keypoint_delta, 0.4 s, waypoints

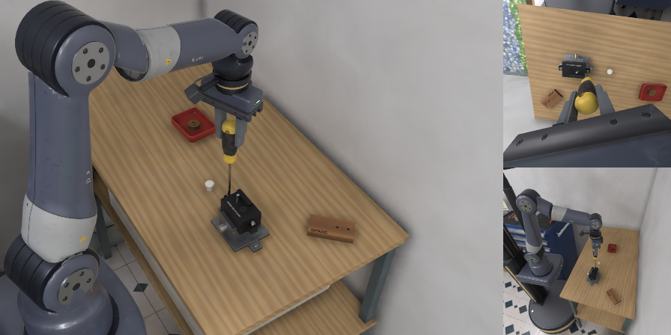R -14 762 863, -1 100 -2, -83 1 56, 33. Base. Camera 997, 2 70 71, 100 -4 0

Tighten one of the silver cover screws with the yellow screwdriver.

R503503497452501490538501517 B500500500
